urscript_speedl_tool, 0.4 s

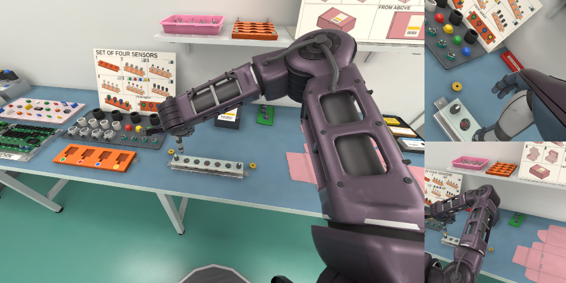R -101 385 371, -1 100 0, -10 0 100, 59, tips 13 4 105, 20 75 106, 5 75 105, -8 34 55, -18 33 50. Base. Head -12 46. Camera 519, 0 72 69, 100 0 0

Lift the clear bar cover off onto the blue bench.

speedl(in_tool([-0.165, -0.031, 0.106, -0.02, -0.01, 0.49]), a=5)
rq_move(69)
set_thumb([0.000, 0.000, 0.000])
set_index([0.000, 0.000, 0.000])
set_middle([0.000, 0.000, 0.000])
set_ring([0.000, 0.000, 0.000])
set_little([0.000, 0.000, 0.000])
set_base([0.000, 0.000, 0.000])
set_head([0.00, 0.00])
